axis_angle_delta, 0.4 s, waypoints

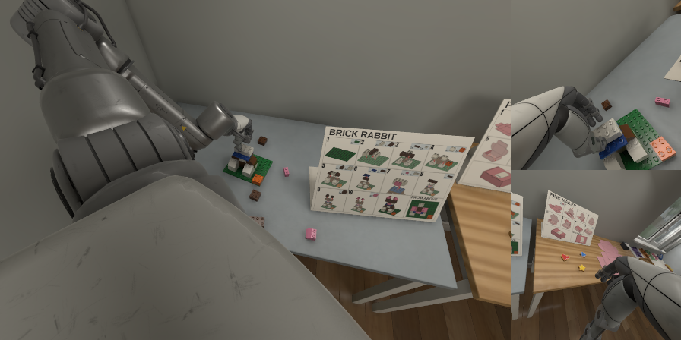R 588 -381 355, 0 0 -100, 100 -2 0, 104, tips 9 -10 133, 25 112 135, 7 113 135, -11 113 131. L 378 540 133, 1 2 -100, -86 -52 -2, 27, tips 15 -28 134, 26 -71 136, 7 -72 135, -11 -44 71. Base. Head 55 55. Camera 95 60 766, 33 47 -82, 82 -57 0

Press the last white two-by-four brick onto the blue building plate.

right position: 0.0 0.0 0.0; rotation: 1.00 0.01 0.00 0.3
left position: -0.3 -0.2 0.0; gripper: 1.2; thumb: 0.1 -0.7 0.0; index: -0.1 1.1 0.0; middle: 0.0 0.8 0.0; ring: 0.0 0.0 -0.1
base: 0.0 0.0 0.0
